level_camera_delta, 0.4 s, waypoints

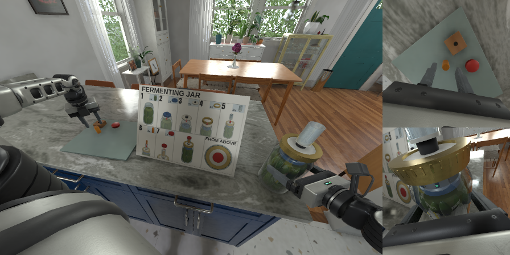R 307 362 238, -24 34 91, 97 0 26, 103. L -483 390 497, -5 100 8, 84 0 55, 45. Base. Head 31 40. Camera 462, 0 64 76, 100 0 0

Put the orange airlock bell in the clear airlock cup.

R500500500500500500490 L500516500501500501500 B500500500 E496495
